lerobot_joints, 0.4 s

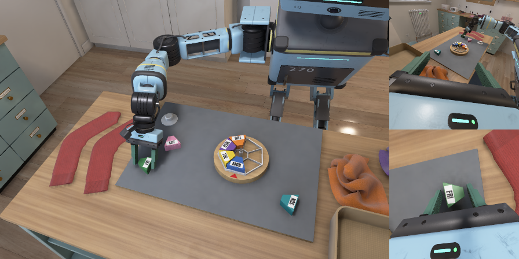R joints 126 74 -89 83 -98 66 16, 609 -557 839, 45 -5 -89, -10 -99 1, 59. L joints 71 55 6 137 -74 66 -8, 408 189 1072, 40 -88 -24, -91 -39 -12, 110. Torso joints 275. Base. Camera 1101 -201 1600, -64 -21 -74, -21 97 -9
{"right_j1.pos": 126.1, "right_j2.pos": 73.8, "right_j3.pos": -88.8, "right_j4.pos": 82.5, "right_j5.pos": -97.5, "right_j6.pos": 66.0, "right_j7.pos": 16.0, "right_grip.pos": 54, "left_j1.pos": 71.3, "left_j2.pos": 55.3, "left_j3.pos": 6.0, "left_j4.pos": 137.3, "left_j5.pos": -73.6, "left_j6.pos": 65.5, "left_j7.pos": -7.5, "left_grip.pos": 100, "t1.pos": 275.1, "forward.pos": 0.0, "left.pos": 0.0, "turn_left.pos": 0.0}

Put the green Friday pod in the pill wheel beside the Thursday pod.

{"right_j1.pos": 126.1, "right_j2.pos": 73.8, "right_j3.pos": -88.8, "right_j4.pos": 82.6, "right_j5.pos": -97.5, "right_j6.pos": 66.0, "right_j7.pos": 16.0, "right_grip.pos": 35, "left_j1.pos": 71.3, "left_j2.pos": 55.3, "left_j3.pos": 6.0, "left_j4.pos": 137.3, "left_j5.pos": -73.6, "left_j6.pos": 65.5, "left_j7.pos": -7.5, "left_grip.pos": 100, "t1.pos": 275.1, "forward.pos": -0.1, "left.pos": -0.1, "turn_left.pos": 0.0}
